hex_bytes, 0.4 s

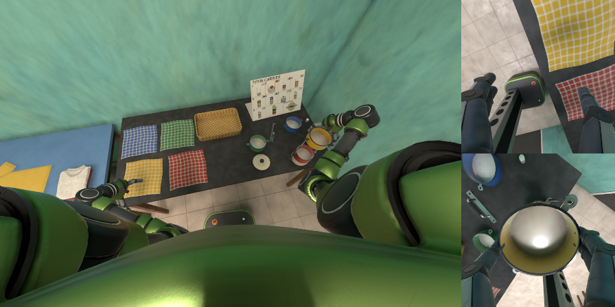R 486 713 445, 0 100 0, 73 0 -68, 112, tips 0 -64 146, 12 65 147, -12 65 147. L -497 798 152, 0 100 0, 24 0 97, 126, tips 0 75 145, 12 -74 147, -12 -74 147. Base. Camera 1002, 0 90 43, 100 0 0

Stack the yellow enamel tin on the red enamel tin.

8007F985B8008008003C0800800800800800800800800800800800800800800800000800800800800800800800800800800800800
